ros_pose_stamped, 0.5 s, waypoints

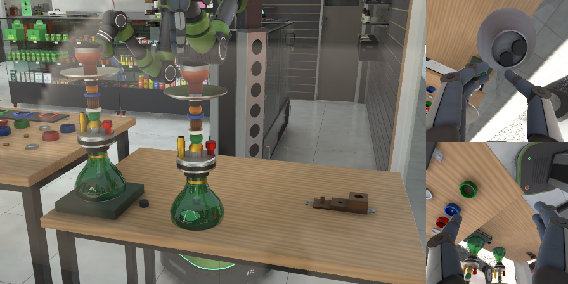R 465 -122 982, 2 17 -99, -100 9 0, 126, tips 0 -72 145, 12 71 146, -12 71 147. L 592 562 1164, -1 0 -100, 52 85 0, 26, tips 0 22 146, 12 -22 147, -12 -21 147. Base. Camera 1227 1457 1277, -61 -73 -31, -77 64 0
right_pose: {position: {x: 0.4654, y: -0.1217, z: 0.9820}, orientation: {x: -0.671, y: 0.736, z: 0.058, w: 0.064}}
right_gripper: {position: 0.1259}
right_thumb: {thumb_x: 0.0000, thumb_y: -0.0721, thumb_z: 0.1453}
right_index: {index_x: 0.0115, index_y: 0.0710, index_z: 0.1463}
right_middle: {middle_x: -0.0115, middle_y: 0.0708, middle_z: 0.1466}
left_pose: {position: {x: 0.5919, y: 0.5619, z: 1.1644}, orientation: {x: -0.271, y: -0.963, z: 0.001, w: 0.005}}
left_gripper: {position: 0.0259}
left_thumb: {thumb_x: 0.0000, thumb_y: 0.0215, thumb_z: 0.1458}
left_index: {index_x: 0.0115, index_y: -0.0223, index_z: 0.1465}
left_middle: {middle_x: -0.0115, middle_y: -0.0206, middle_z: 0.1467}
base: {forward: 0.0000, left: 0.0000, turn_left: 0.000}

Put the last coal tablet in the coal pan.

right_pose: {position: {x: 0.4654, y: -0.1220, z: 0.9818}, orientation: {x: -0.671, y: 0.736, z: 0.059, w: 0.064}}
right_gripper: {position: 0.1261}
right_thumb: {thumb_x: 0.0000, thumb_y: -0.0722, thumb_z: 0.1451}
left_pose: {position: {x: 0.6022, y: 0.4841, z: 1.1024}, orientation: {x: -0.288, y: -0.958, z: 0.002, w: 0.005}}
left_gripper: {position: 0.0268}
left_thumb: {thumb_x: 0.0000, thumb_y: 0.0223, thumb_z: 0.1458}
left_index: {index_x: 0.0115, index_y: -0.0212, index_z: 0.1465}
left_middle: {middle_x: -0.0115, middle_y: -0.0214, middle_z: 0.1466}
base: {forward: 0.0000, left: -0.0001, turn_left: 0.000}
